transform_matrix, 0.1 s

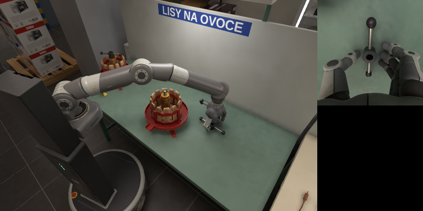R 408 -665 27, 0 1 -100, 92 -38 0, 55, tips 0 -40 176, 30 39 178, 0 38 178, -30 38 178. Base. Camera -355 -732 926, 62 34 -70, 42 -91 -7
matrix: 0.384 0.923 0.002 0.408 0.923 -0.384 0.005 -0.665 0.006 0.000 -1.000 0.027; gripper: 0.055; thumb: 0.000 -0.040 0.176; index: 0.030 0.039 0.178; middle: 0.000 0.038 0.178; ring: -0.030 0.038 0.178
base: 0.000 0.000 0.000

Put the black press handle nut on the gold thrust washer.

gripper: 0.045; thumb: 0.000 -0.035 0.176; index: 0.030 0.034 0.178; middle: 0.000 0.033 0.178; ring: -0.030 0.033 0.178
